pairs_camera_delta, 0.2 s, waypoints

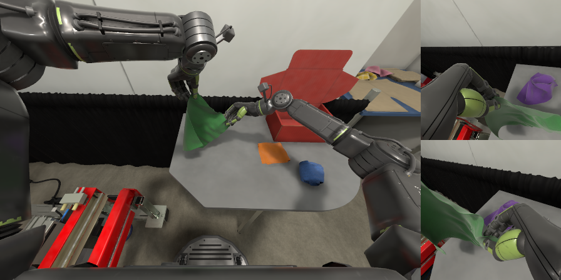R 70 -74 600, -69 69 24, -39 -63 67, 0, tips 16 43 122, 21 57 124, 4 59 125, -13 55 122, -27 56 109. L -62 -158 483, 11 53 84, 67 59 -45, 0, tips 16 -38 126, 21 -53 126, 4 -50 126, -12 -47 121, -28 -49 109. Base. Head 0 48. Camera 1360, 0 -67 -74

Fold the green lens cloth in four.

R: position x=+22 y=-3 z=-18 rotation rx=+1.9 ry=+4.5 rz=-5.4 grip=-1 thumb thumb_x=+1 thumb_y=+10 thumb_z=-4 index index_x=-1 index_y=-5 index_z=-2 middle middle_x=+0 middle_y=-3 middle_z=-1 ring ring_x=+0 ring_y=+1 ring_z=+0 little little_x=+0 little_y=+0 little_z=+0 | L: position x=+6 y=+7 z=-2 rotation rx=+0.9 ry=+6.1 rz=+3.9 thumb thumb_x=+1 thumb_y=-22 thumb_z=-8 index index_x=-1 index_y=+12 index_z=-4 middle middle_x=+0 middle_y=+6 middle_z=-3 ring ring_x=+0 ring_y=-1 ring_z=+0 little little_x=+0 little_y=+0 little_z=+0 | base forward=+0 left=+0 turn_left=+0.0
